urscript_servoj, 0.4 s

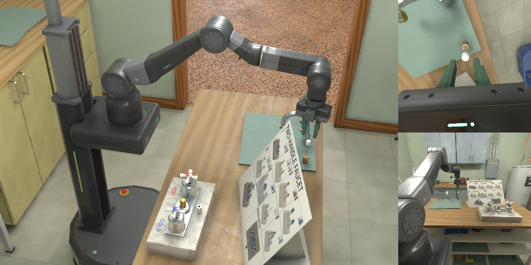R joints 2 65 29 0 86 104, 784 -92 146, -1 0 -100, 96 -27 -1, 30. Torso joints 503. Base. Camera 710 -1483 1171, -18 77 -61, 98 22 0
servoj([0.0369, 1.1403, 0.5046, 0.0011, 1.5002, 1.8105])
rq_move(186)
set_torso([0.503])
set_base([0.000, 0.000, 0.0000])

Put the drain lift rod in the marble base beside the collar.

servoj([0.0379, 1.1456, 0.5058, 0.0022, 1.4879, 1.8103])
set_base([0.000, 0.000, -0.0001])
